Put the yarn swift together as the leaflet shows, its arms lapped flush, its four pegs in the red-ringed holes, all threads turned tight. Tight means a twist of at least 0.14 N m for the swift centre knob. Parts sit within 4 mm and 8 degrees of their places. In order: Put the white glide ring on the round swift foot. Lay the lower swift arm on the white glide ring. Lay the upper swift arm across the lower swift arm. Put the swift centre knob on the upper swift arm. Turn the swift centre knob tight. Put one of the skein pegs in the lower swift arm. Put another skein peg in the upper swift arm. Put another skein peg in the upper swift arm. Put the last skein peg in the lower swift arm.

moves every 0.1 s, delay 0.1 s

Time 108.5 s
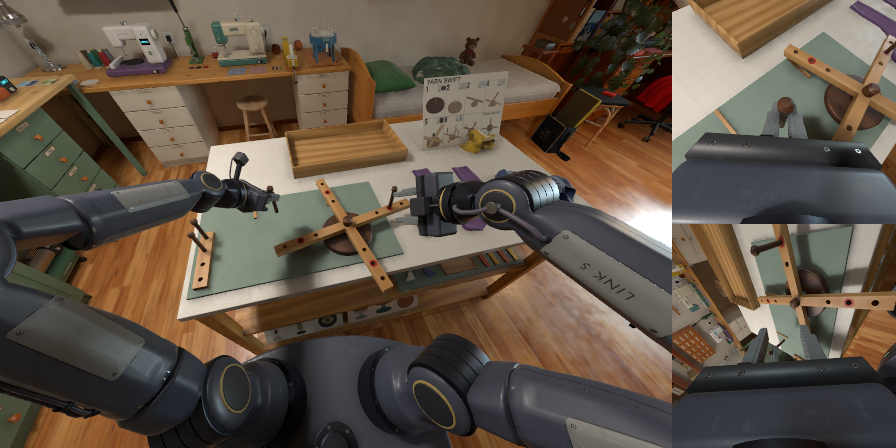C552 R535593337461570559509567427045e593547232 L456620375542566562582501443011e412542274

L545499530500506499500
L544499530501506499500
L543499529501506500500
L542501529501506500500
L538503526501506500500
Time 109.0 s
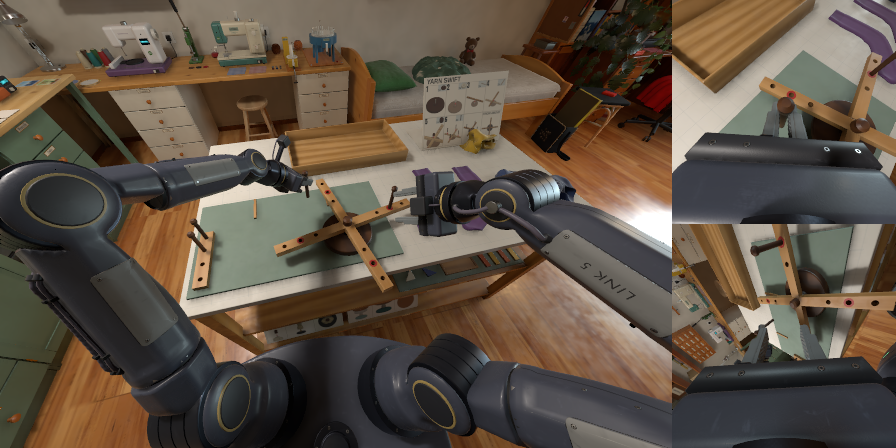C552 R535593336461570559509567427045e593547232 L480620391549566556575500434011e422548294

L528505519500505500500
L518506512500503500500
L508504505
L503502501
hold
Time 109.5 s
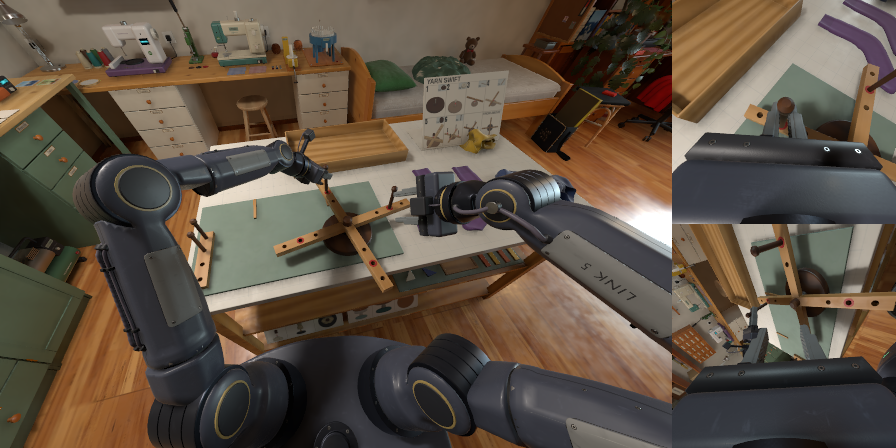C552 R535593336460570559509567427045e593547231 L494623401553567552570501428011e430554305

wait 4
L499499499
L499499498
hold
L499499499
hold
hold
L501503500
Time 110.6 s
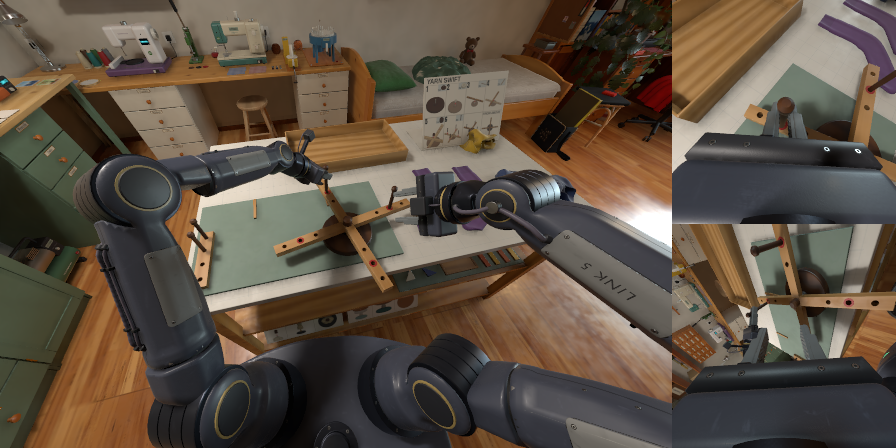C552 R535593336460570559509567427045e593547232 L493623401553566553570501429011e430554305

L502507501
L501509501
L500509500
L500509499500500499500
L500508499
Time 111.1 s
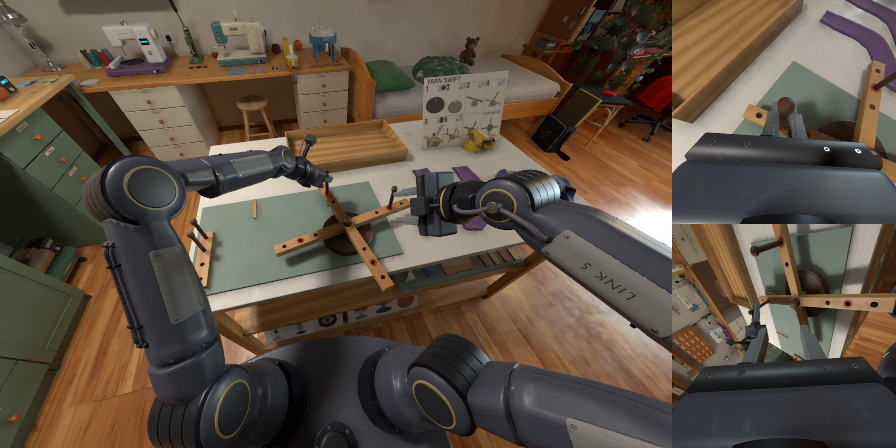C552 R535593336460570559509567427045e593547232 L494627401553566553570501428011e430555307

L500506499
hold
L500500499
hold
hold
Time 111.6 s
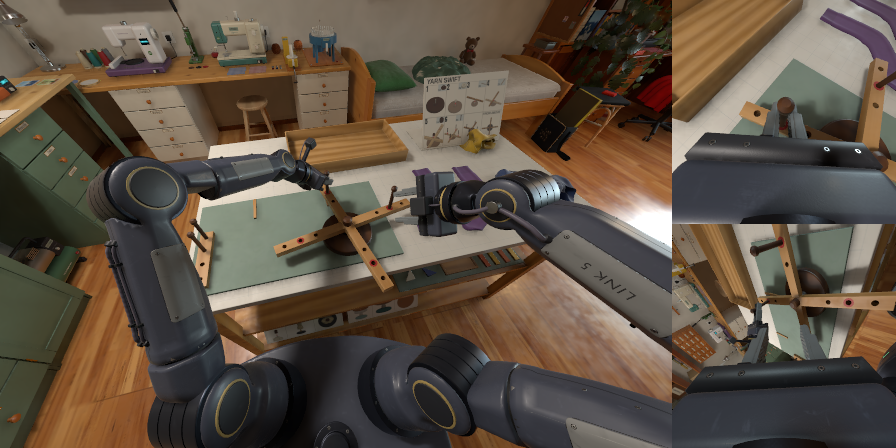C552 R535593336460570559509567426045e593547232 L494629401554566552570500429011e429557308

hold
L500499499500500500523
hold
hold
hold
hold
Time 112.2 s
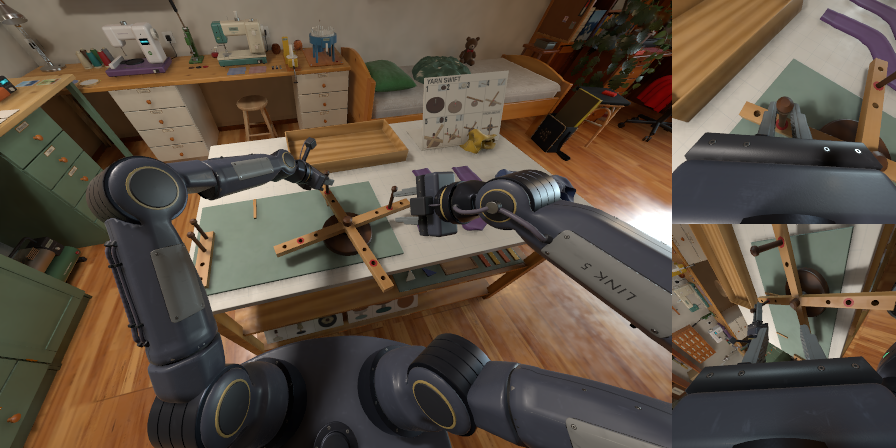C552 R535593336460570559509567427045e593547231 L494629401554566552570500429026e429557308

hold
hold
hold
L493492493
L485484486
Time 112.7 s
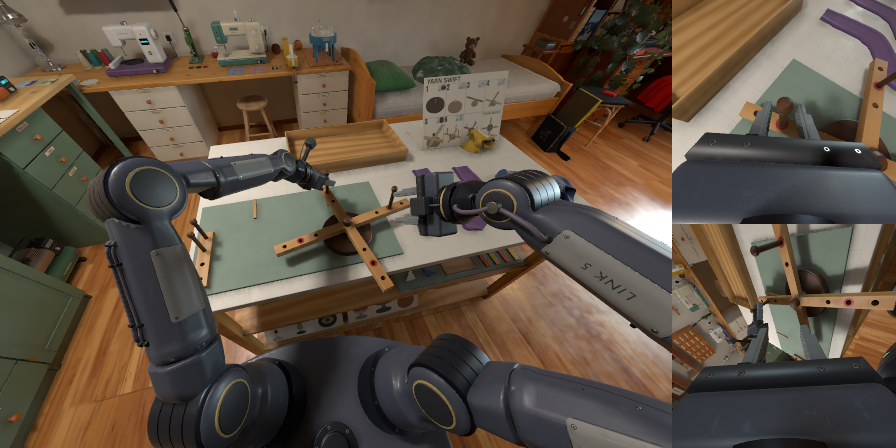C552 R535593336460570559509567427045e593547231 L494629401554566552570500429034e429557308

L473480478500499500500
L464483472500497500500e474483468
L456489468500495500500e472483463
L453495468500494501500e474486462
L452498468499494501500
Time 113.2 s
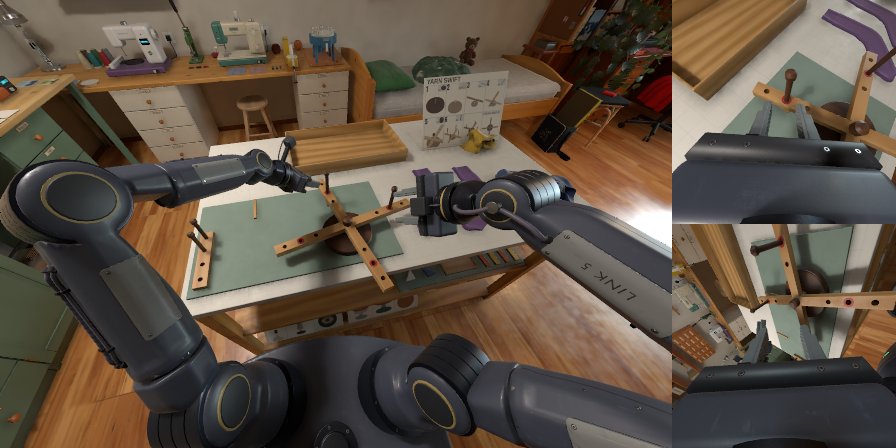C552 R535593336460570559509567427045e593547232 L479622390551566555573500432034e419549294

L450498467499494500500
L452498467499494500500
L451499467500493500500
L451499468500493500500
L452499468499494500500
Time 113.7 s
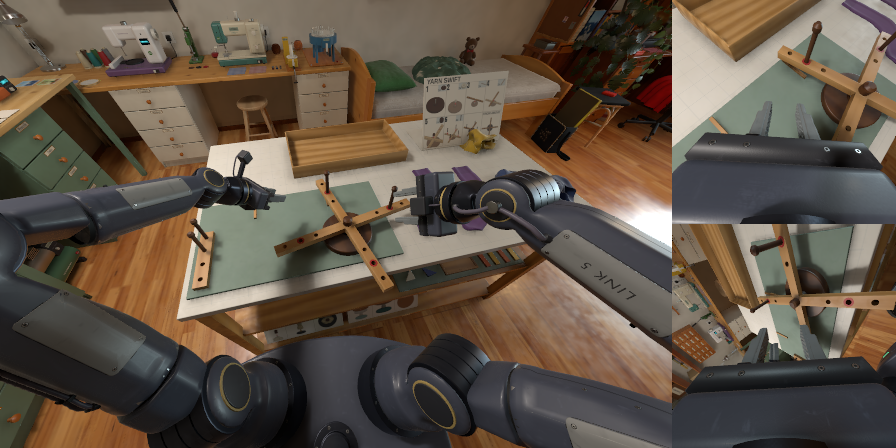C552 R535593336460570559510567426045e593547232 L454621373544566560581500441034e409543272

L451498467499494500500
L452498468499494501500
L452498468500494501500
L451498467500493500500
L451498467499493500500
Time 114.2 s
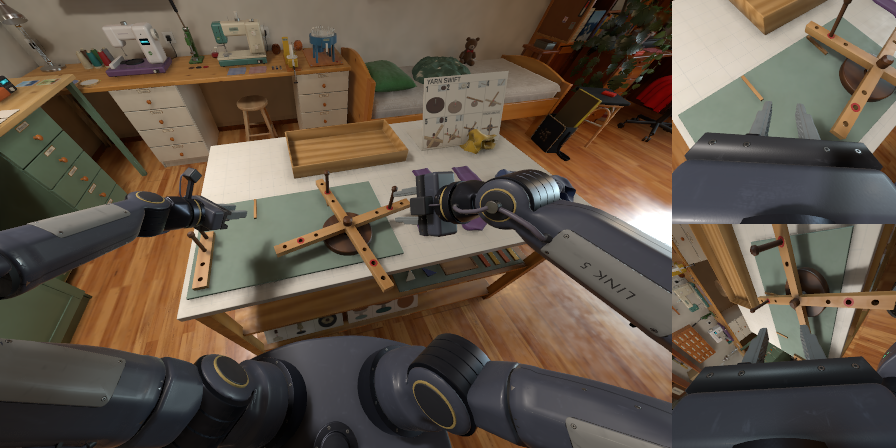C552 R535593337460570559510567427045e593547232 L428620356536567564587500451034e412538253

L451499468499494500500
L451499468499494500500
L452502470500493500500
L458514478500492500500
L468527489499492500500
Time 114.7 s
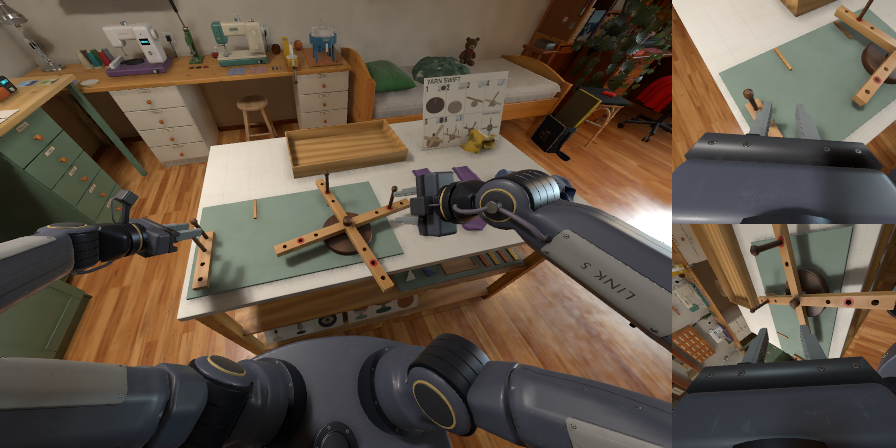C552 R535593337460570559510567427045e593547232 L402620339528567568592500462034e420534246

L482530498499493500500
L494524504499495501500
L501513504
hold
hold
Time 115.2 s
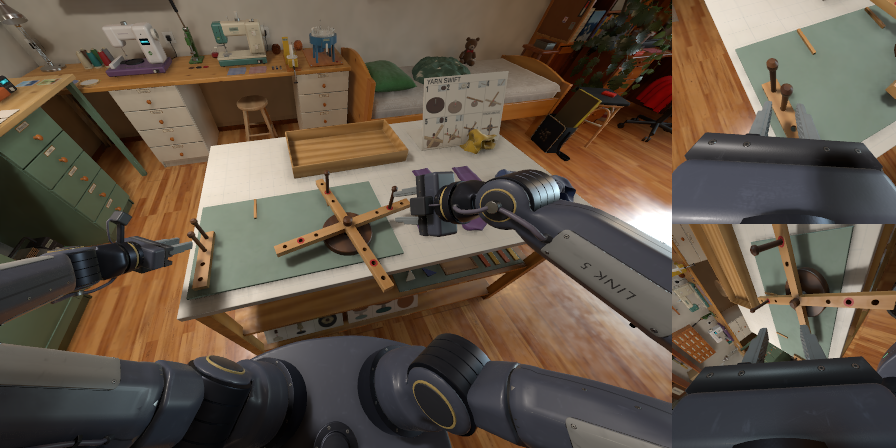C552 R535593337460570559510567427045e593547232 L394632338521568570596500471034e413537250

hold
hold
hold
L501500501
hold
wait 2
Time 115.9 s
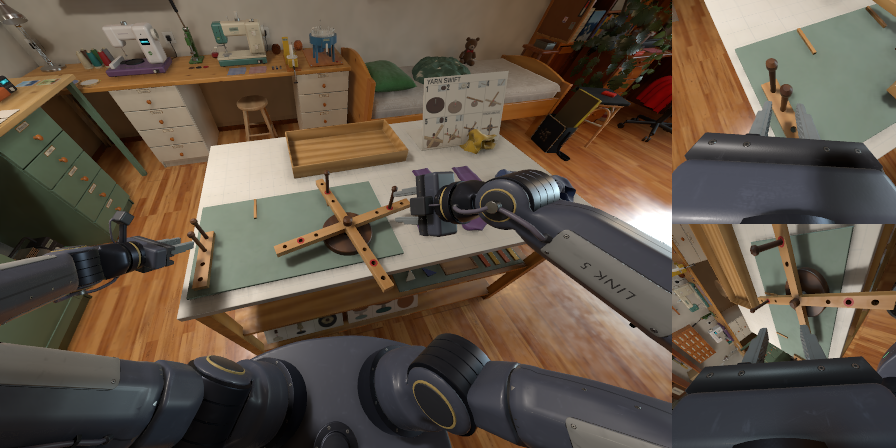C552 R535593337460570559510567427045e593547232 L394632338521568570596500471034e412537250

L503505505
L505511511
L506514515
L504513514e481510507
L504512513e482510506
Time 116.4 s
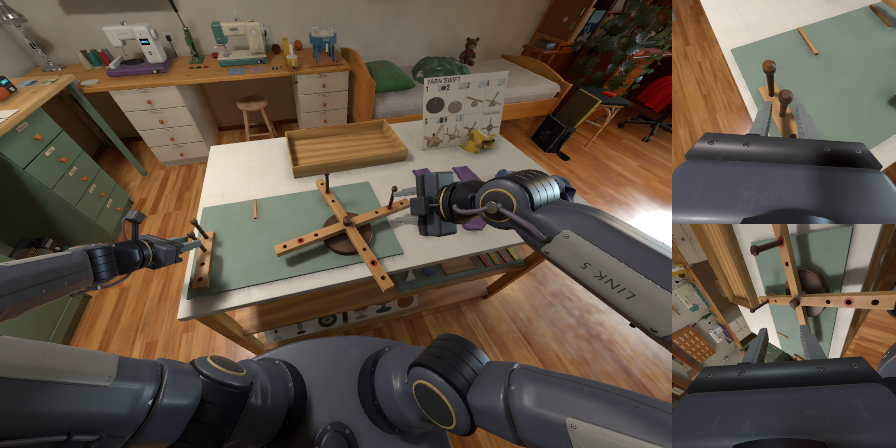C552 R535593337460570559510567427045e593547232 L396637343521569570596500471034e408540252

L503510510e487509507
L503505506
hold
hold
L500499499501500500466
hold
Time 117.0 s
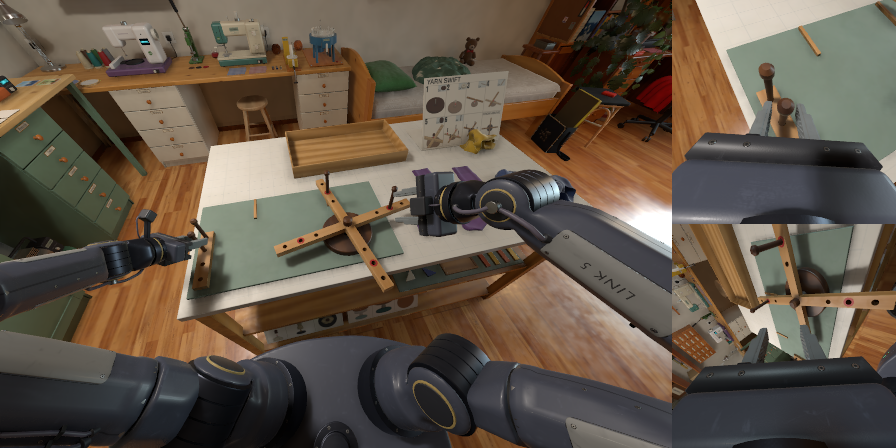C552 R535593337460570559510567427045e593547232 L397640347521568570596500471034e402543255

hold
hold
hold
hold
hold
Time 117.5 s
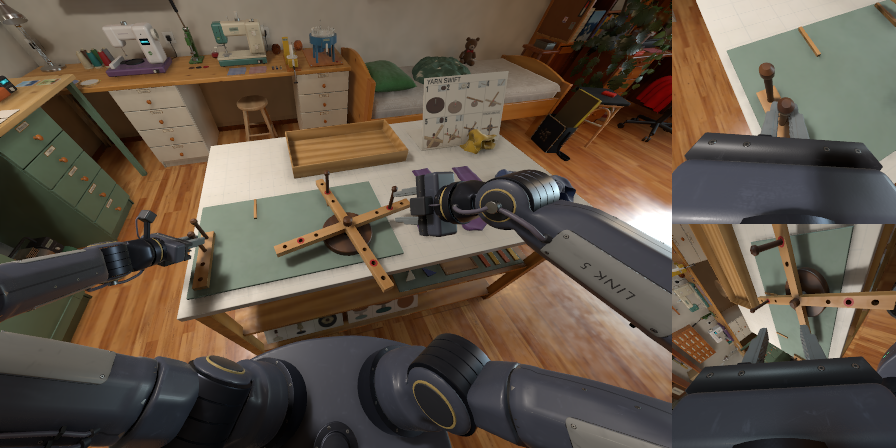C552 R535593337460570559510567427045e593547232 L397640347521568570596500471011e402543255

hold
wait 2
L501489499
L505478499500501500500
L521475497500506500500
L539478495500511500500
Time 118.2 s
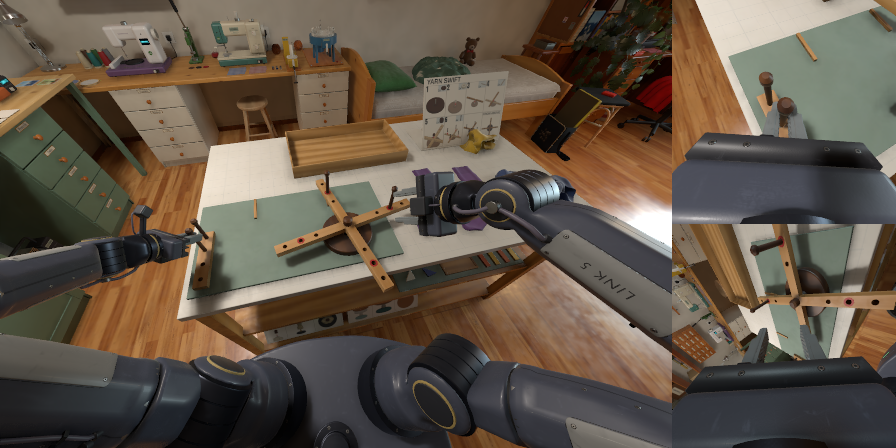C552 R535593337460570559510567427045e593547232 L398635346522568570595500470011e406541253

L550481493500514500500
L554481492500515500500
L556481492500516500500
L556483492500516499500
L557486492500516499500
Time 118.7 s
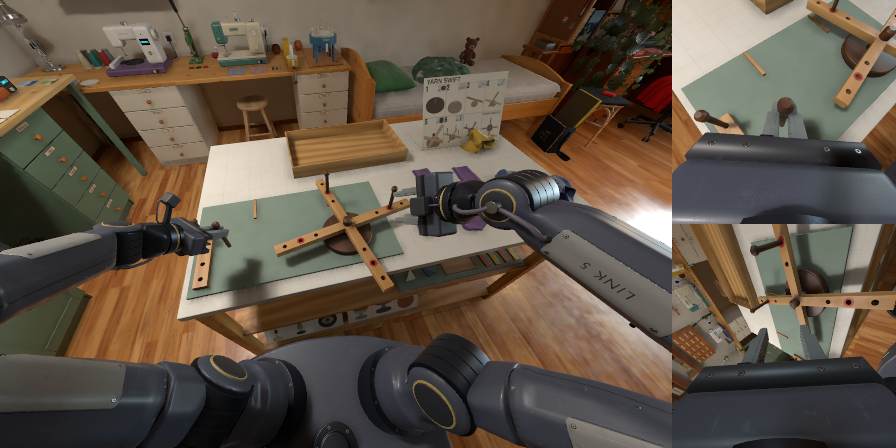C552 R535593337460570559510567427045e593547232 L425625343539568562584501446011e417535248

L557488492500516500500
L558491491500517500500
L556494491500516499500
L557497491500516499500
L557499491500515500500
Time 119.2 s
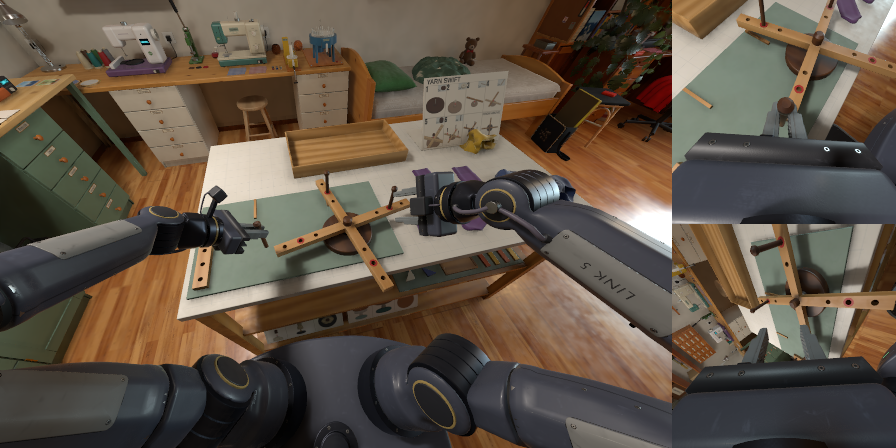C552 R535593337460570559509567427045e593547232 L455620339555568548565500424011e419535247

L557499491500515500500
L557499491500515499500
L557499491501516499500
L557499491501516500500e488511539
L557499491500516500500
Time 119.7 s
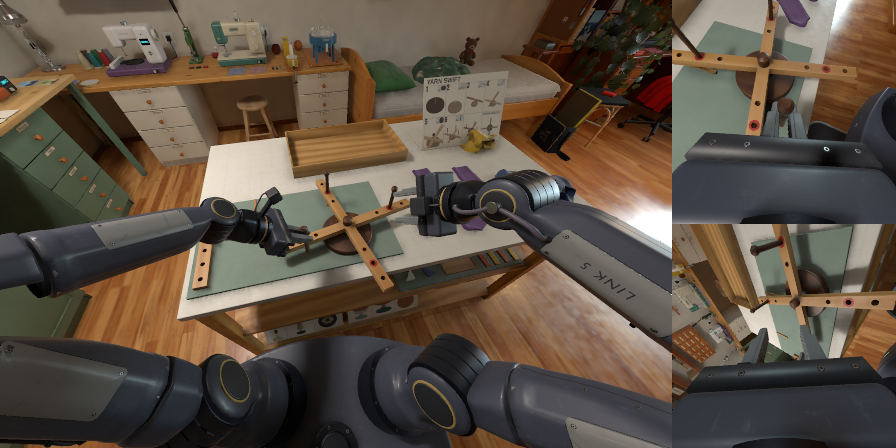C552 R535593337460570559509567427045e593547232 L486620334567568531541501409011e413538258

L557499491500515499500
L555499491500515499500
L556499490501515500500
L553501490501515500500
L548503491500513500500
